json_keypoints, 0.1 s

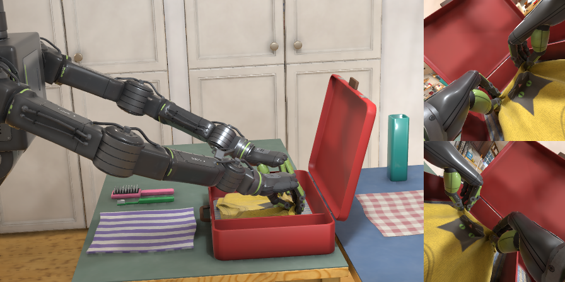R 711 -65 45, 41 19 -89, 82 36 45, 0, tips 17 48 120, 18 63 127, 3 53 125, -12 49 122, -28 52 109. L 717 56 47, 41 -19 -89, -81 38 -45, 0, tips 17 -37 124, 22 -52 126, 9 -52 127, -13 -47 122, -28 -49 109. Base. Camera 470 -1601 672, 3 96 -28, 100 -5 -5
{"right": {"points": [662.5, -87.8, 152.5, 703.3, -68.7, 40.8, 719.6, -61.4, 49.8], "thumb": [17.4, 48.3, 120.5], "index": [18.1, 62.8, 127.0], "middle": [2.9, 53.4, 124.9], "ring": [-12.3, 49.4, 121.9], "little": [-28.0, 51.6, 109.0]}, "left": {"points": [667.1, 79.1, 153.9, 708.5, 60.2, 42.4, 724.8, 52.6, 51.5], "thumb": [17.3, -37.1, 124.0], "index": [22.3, -52.3, 126.3], "middle": [8.7, -52.1, 126.6], "ring": [-12.6, -46.7, 121.8], "little": [-27.6, -48.9, 109.1]}, "base": [0.0, 0.0, 0.000]}

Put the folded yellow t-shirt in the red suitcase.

{"right": {"points": [662.2, -88.0, 152.3, 703.0, -68.9, 40.6, 719.3, -61.6, 49.6], "thumb": [16.2, 44.2, 120.5], "index": [20.1, 55.3, 123.6], "middle": [4.0, 59.0, 124.4], "ring": [-12.7, 60.5, 122.4], "little": [-28.5, 62.2, 110.0]}, "left": {"points": [666.5, 79.5, 153.7, 707.9, 60.6, 42.2, 724.0, 53.1, 51.2], "thumb": [16.3, -44.6, 119.9], "index": [20.9, -52.8, 124.3], "middle": [4.8, -55.6, 123.6], "ring": [-13.1, -59.3, 121.8], "little": [-29.5, -60.5, 110.1]}}
